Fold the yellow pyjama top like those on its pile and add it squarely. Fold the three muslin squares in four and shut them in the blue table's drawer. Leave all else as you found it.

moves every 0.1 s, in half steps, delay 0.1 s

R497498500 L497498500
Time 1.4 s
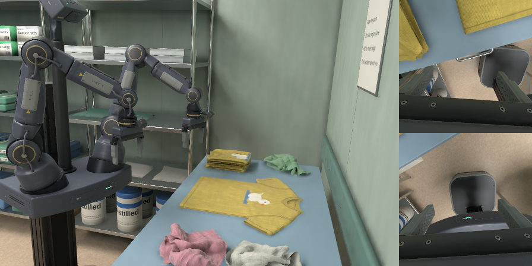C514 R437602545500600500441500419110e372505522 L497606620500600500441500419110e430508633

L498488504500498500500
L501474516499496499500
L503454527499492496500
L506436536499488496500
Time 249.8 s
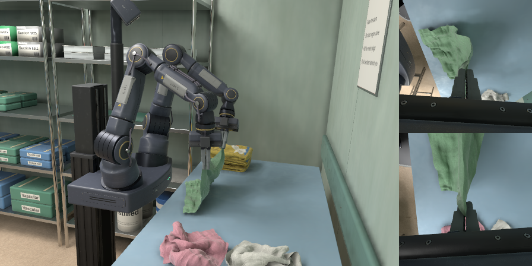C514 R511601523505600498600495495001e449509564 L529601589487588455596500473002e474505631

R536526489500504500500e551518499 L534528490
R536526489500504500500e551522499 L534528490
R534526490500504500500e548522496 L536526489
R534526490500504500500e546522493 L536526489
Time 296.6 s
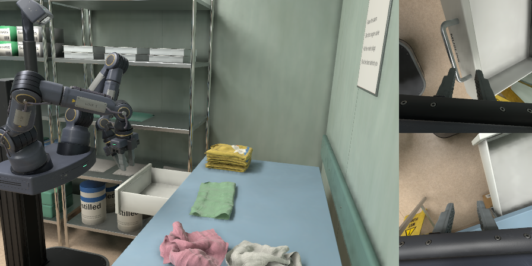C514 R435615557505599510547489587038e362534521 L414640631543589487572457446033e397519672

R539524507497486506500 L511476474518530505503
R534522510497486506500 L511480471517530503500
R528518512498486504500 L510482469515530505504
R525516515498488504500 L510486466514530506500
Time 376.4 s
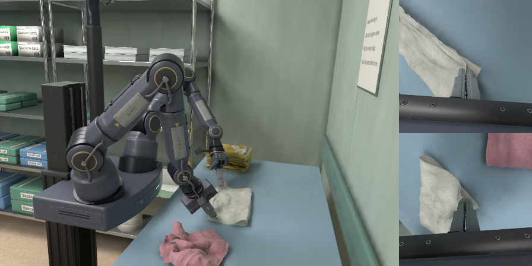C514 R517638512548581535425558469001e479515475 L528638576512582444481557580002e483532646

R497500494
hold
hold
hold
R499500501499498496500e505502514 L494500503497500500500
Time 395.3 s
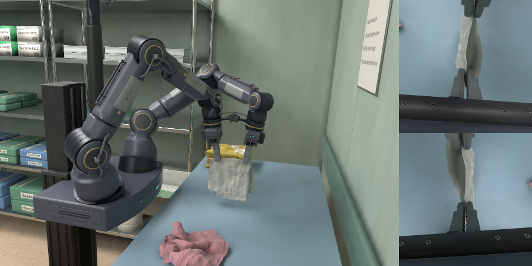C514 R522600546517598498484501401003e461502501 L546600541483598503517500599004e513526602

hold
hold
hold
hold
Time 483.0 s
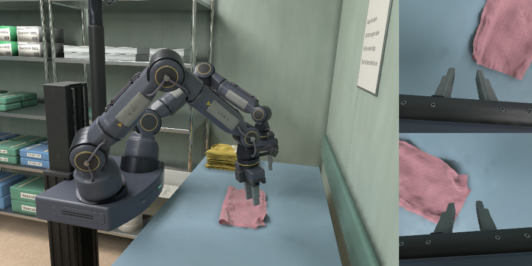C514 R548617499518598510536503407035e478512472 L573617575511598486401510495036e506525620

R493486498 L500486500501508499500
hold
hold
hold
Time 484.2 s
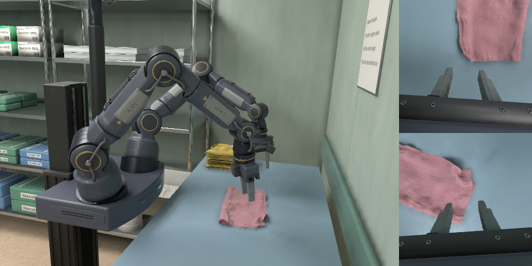C514 R545616502516598509524505403043e477511475 L567616573510599487407514533044e504525622

R488504514500510503500 L476500492503536497500
R488504514501510501500 L478500491503534497504
R488504514501510501500 L476500492504536496500
R488504511500512503504 L476500492504536496500
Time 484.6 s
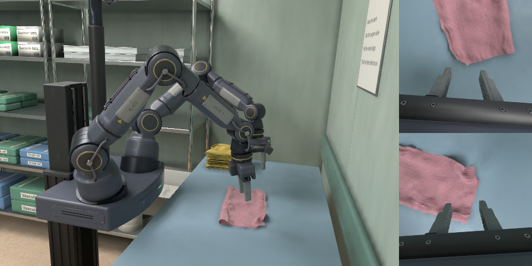C514 R543617505515599508517505402046e477510478 L563616571508599488419514557048e503524623

R488504514501512504500 L475500491504536496500
R488504514503510503500 L476502489504534496504
R488506514501510501500 L476502489503534497500
R488506514500510503504 L475504491504536499500
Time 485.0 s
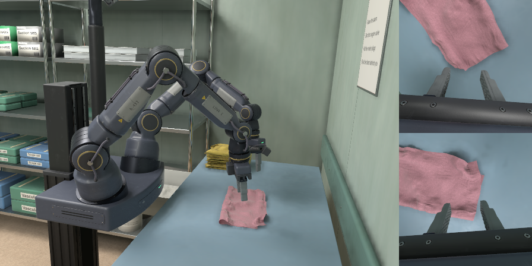C514 R541618508513599507508506401050e477510481 L558617569508599489438514577052e502524624

R488506514500510503500 L473506492504536499500
R488508514500510503500 L474510489503536497504
R487510515500510503500 L475510491503536497500e504512507
R487512515500512503503 L474512489503536497500e507514507
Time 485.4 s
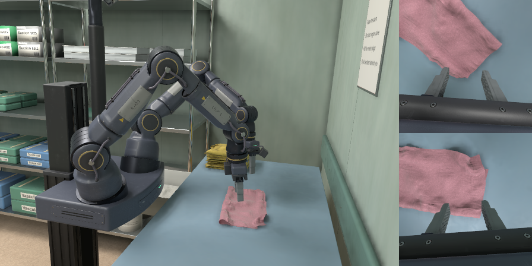C514 R539620512511599506500506400054e477510485 L553619567507599489462512592056e502524624

R488514514500512503500 L475516491503534497500
R488516514501510501500 L474518489503534497503
R487520515501510501500 L472522490504536499500
R485522516500510503503 L474524489504534499500
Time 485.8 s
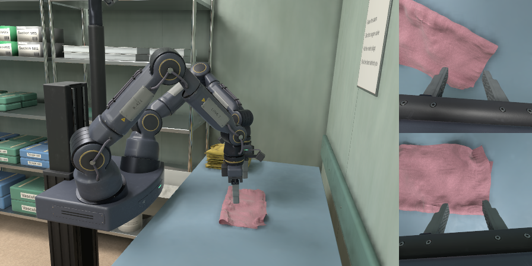C514 R536624515510599506492506401057e478511488 L548622565505599490487510599059e503526626

R484530518500512503500 L471534489503534497500
R485538516500512500500 L471540489502534496500
R485540514500508500500 L475542491503528497500
R488536511500506500500 L480538494501520499500
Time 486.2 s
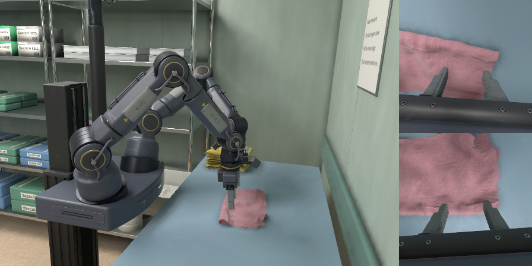C514 R533631519509600505484506402060e480514493 L542630563505599491513508599059e505530625

R493520504 L489520497
L494506500500502500500
hold
R499498499 L499498499
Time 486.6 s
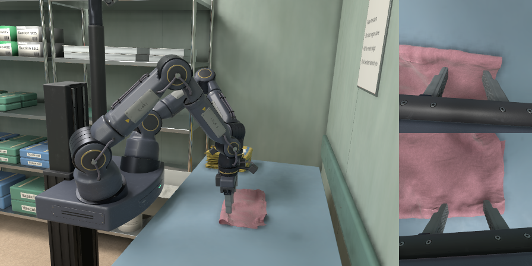C514 R532635520509600504482506402060e482516496 L541635563505600491520508598059e508532625

R499500499 L499500499
R499510499 L499510499
R499522499503502500500 L499522499
R501526499 L500526500
R499526499 L499524499e511520500
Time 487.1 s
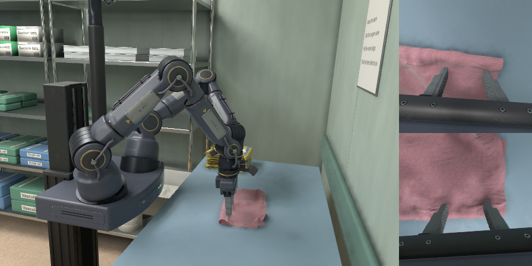C514 R532637520509599505481507402060e483517496 L541637563504600491519508598059e509534625

R494516500 L494514500e507514502
R490502501 L493502501501498499500e501504501
R483498502 L490498501e499498501
R480500502 L486500502
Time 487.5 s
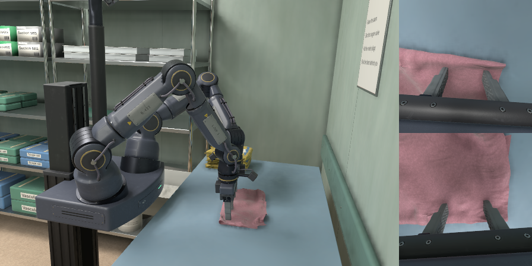C514 R532641520509599506481507402060e485519497 L540641563505600492519507598059e510536625

R479498503 L486500502
R480498502 L486498502
R482498501 L487498501
R487498501 L492498500
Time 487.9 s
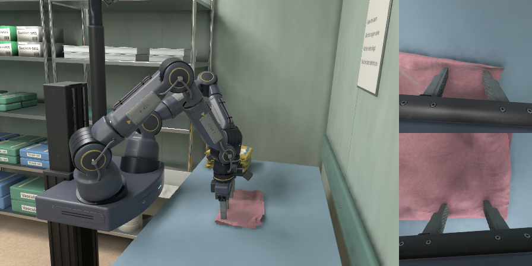C514 R528641521509599506481507402060e483518498 L538641563505600492519507598059e509535625

R493500501
L496498498
hold
hold
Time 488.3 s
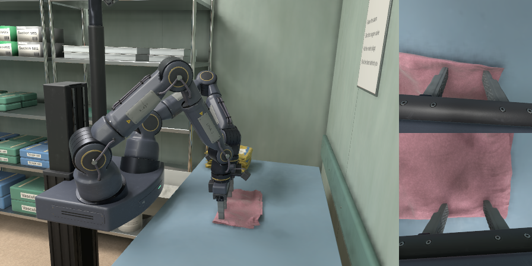C514 R527641521509599506481507402060e483517498 L537641563505600492519507598059e509535625

R499482499499500499497 L500482497500502503500
R499466499496500498496 L504466499503502506497
R497462500494500497500 L513460496505500509500
R497468500494500497500 L524464491507502510495
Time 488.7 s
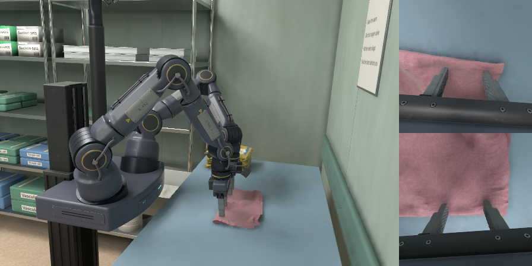C514 R527637521509599504481505402056e479514499 L538637563502600493519506598059e508533625

R499476501496500496500 L543472485508502512500
R500484500496502496495 L557480480505502512500
R500490500496502496500 L566486474505502512500
R498492504496502496500 L566488471507502510495
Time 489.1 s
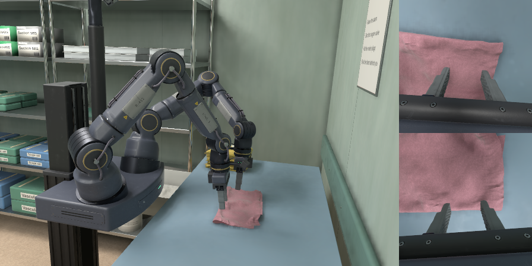C514 R527633521512599501480503402051e476512501 L546632561494600497520504598054e513536621

R500496508496502496500 L555492468507502510500
R499498517496500496494 L540496463505502509497
R507500537496500496500 L518500448505502506500
R515500557 L498504433504500504497e526526446
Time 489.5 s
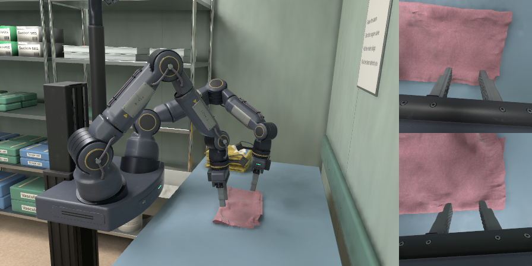C514 R527632524515599498480501402045e474511506 L559630554486599501521502598046e521543610

R517506566499502499500 L487510430e523526449
R516510559499502499497 L484516439501500501500
R511514547 L483520453500502500500
R507516531 L488520470
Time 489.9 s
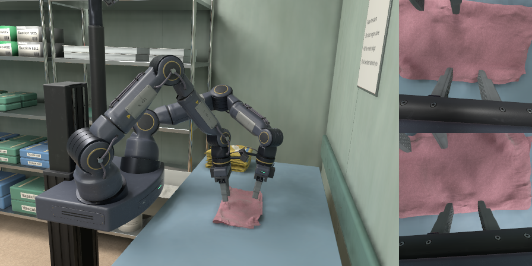C514 R531633537517599495478499402042e475516516 L558633540483598504521500598043e526548599

R504510516 L491512484
R500502503
hold
hold
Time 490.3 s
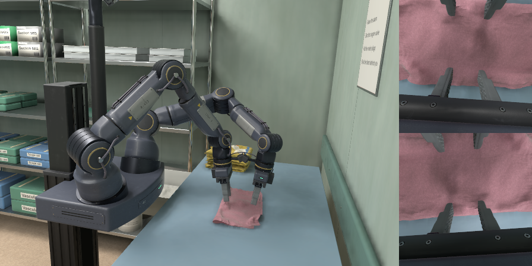C514 R532636541517598495478499402042e476519519 L556636536483598503522500598043e527549596

R499510499501500499500 L497510500
R497520500 L497520500
R497522500503500500500 L497524503
R497520500 L497520503500498500500
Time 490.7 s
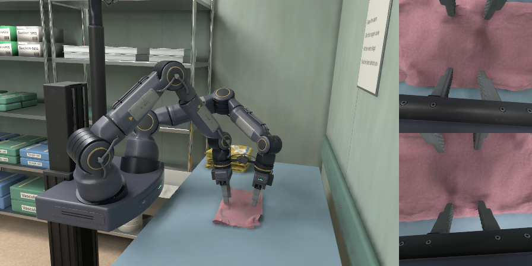C514 R532638541517598496479500402042e477520520 L556638536483598503522500598043e528551596

R497512497 L497512500
hold
hold
hold
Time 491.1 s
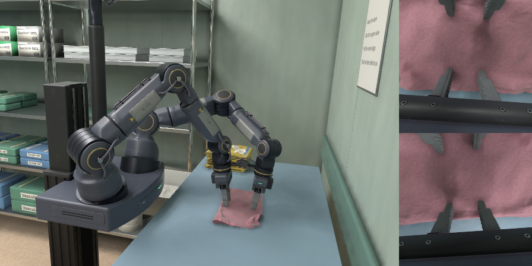C514 R532641541517598497479501402042e478522520 L556641537483598503521501598043e528552596

R497500500 L497500500
R500504500 L497502500
R500506500 L496504498
R499504499 L496506498
R499504499 L496506498501500499497
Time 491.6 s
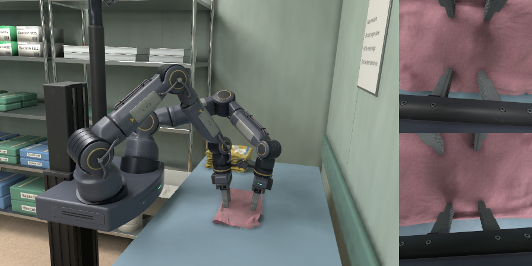C514 R532642541517598497479501402042e479523520 L556642537483598503521501598043e528552596

R499506499 L497506500
L497506500
R499506499 L497506500501500501496
hold
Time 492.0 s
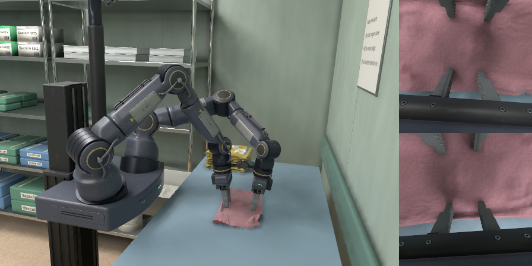C514 R532642541517598497479500402042e479523520 L556642537484599504521500598039e528552596

L497504500500500500503
hold
hold
hold
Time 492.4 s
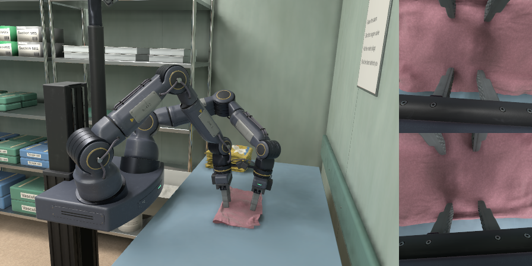C514 R532642541517599497479500402042e479523520 L556642537484599504521500598040e528552596

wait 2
R499506499501500499490 L497504500501500501490
L497504500501500501490
R499504499 L497506500500500500490
hold
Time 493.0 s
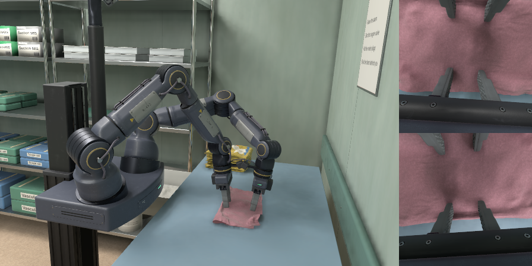C514 R532642541517598497478501402042e479523520 L556642537483598504521500598042e528553595

L497504500
hold
R497504500500500500492 L497504500500500500493
hold
